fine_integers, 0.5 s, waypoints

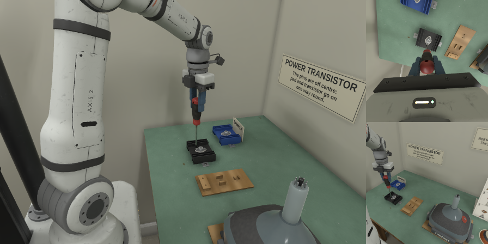R 410 301 963, 0 -1 -100, 38 -93 1, 31. Camera 189 -386 1285, 21 86 -47, 97 -24 -1
40967,30069,96255,30761,6018,-49,3104

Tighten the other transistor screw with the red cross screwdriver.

40819,30130,96301,22415,21830,-122,2165
